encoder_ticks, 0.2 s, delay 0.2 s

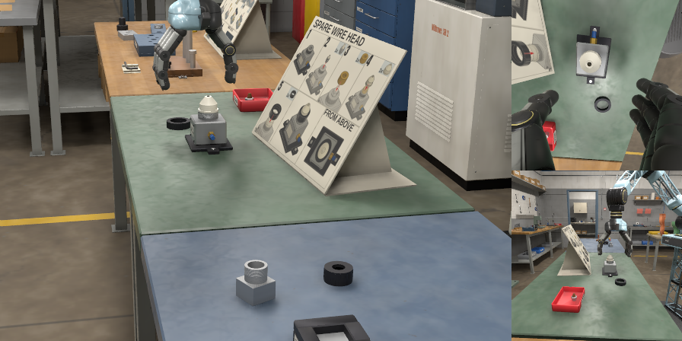R joints 21 40 46 100 -35 55 -124, 717 136 1023, 0 0 -100, -96 28 0, 127, tips 0 -78 176, 30 74 178, 0 72 178, -30 74 178. Torso joints 534. Camera -143 -1503 1436, 50 80 -32, 85 -52 1
2286,2502,2569,3190,1654,2669,632,127,0,-78,176,30,74,178,0,72,178,-30,74,178,534

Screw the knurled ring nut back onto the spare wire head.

2185,2556,2548,3155,1622,2658,719,101,0,-67,176,30,59,178,0,58,178,-30,56,178,535
